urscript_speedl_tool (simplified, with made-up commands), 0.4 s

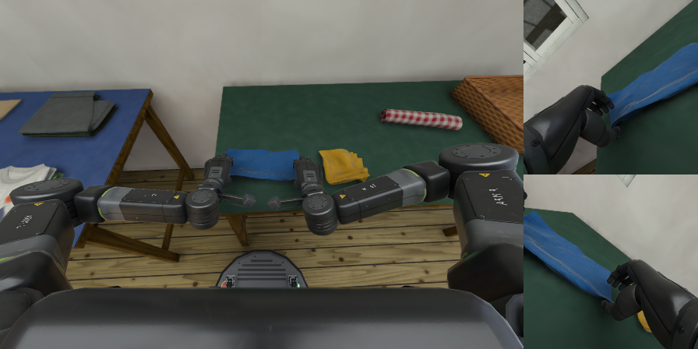R 119 507 307, 1 90 43, 3 -43 90, 37, tips 15 24 124, 21 76 125, 4 75 125, -12 74 122, -28 78 110. L -112 507 318, 1 90 43, -2 43 -90, 38, tips 15 -23 123, 21 -77 125, 4 -75 125, -13 -75 122, -28 -78 110. Base. Head 0 54. Camera 1332, 0 85 52, 100 0 0

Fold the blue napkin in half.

right: speedl(in_tool([0.001, 0.001, -0.001, 0.00, 0.00, 0.00]), a=5)
right: rq_move(110)
right: set_thumb([-0.001, -0.016, -0.001])
right: set_index([0.000, 0.000, 0.000])
right: set_middle([0.000, 0.000, 0.000])
right: set_ring([-0.001, 0.003, -0.001])
right: set_little([0.000, 0.000, 0.000])
left: speedl(in_tool([0.000, 0.001, -0.002, 0.00, 0.00, 0.00]), a=5)
left: rq_move(109)
left: set_thumb([0.002, 0.016, 0.000])
left: set_index([0.000, 0.000, 0.000])
left: set_middle([0.000, 0.000, 0.000])
left: set_ring([-0.001, -0.003, -0.001])
left: set_little([0.000, 0.000, 0.000])
set_base([0.000, 0.000, 0.000])
set_head([0.00, 0.00])
